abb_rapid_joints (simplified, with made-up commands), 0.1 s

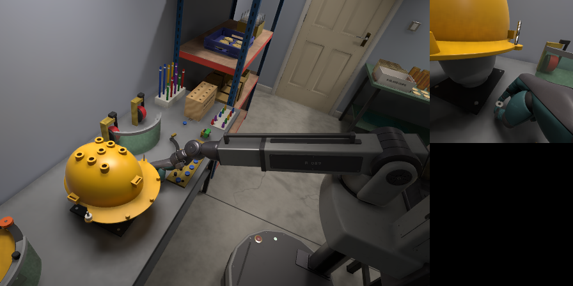R joints -6 68 126 50 -31 -22, 722 184 24, 2 54 -84, 100 5 6, 0, tips 15 39 121, 16 66 122, 7 32 72, -8 29 65, -17 31 58. Torso joints 689. Base. Camera 395 671 782, 18 -74 -65, -91 -38 18
MoveAbsJ [-5.8,67.6,126.1,50.2,-31.3,-22.1], v10, fine, tool0;
g_MoveTo 0.0;
Set_thumb [15.3,39.1,120.9];
Set_index [15.6,65.6,122.4];
Set_middle [7.0,32.3,71.8];
Set_ring [-7.9,28.9,65.5];
Set_little [-16.7,30.7,57.7];
Set_torso [688.8];
Set_base [0.0,0.0,0.0];

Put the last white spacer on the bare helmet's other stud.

MoveAbsJ [-4.6,67.7,130.4,50.6,-32.2,-23.1], v200, fine, tool0;
g_MoveTo 0.6;
Set_thumb [16.3,46.2,118.8];
Set_index [16.4,58.9,121.2];
Set_middle [7.0,32.4,70.9];
Set_ring [-8.1,28.9,62.9];
Set_little [-16.7,30.8,57.0];
Set_base [0.0,-0.1,0.0];
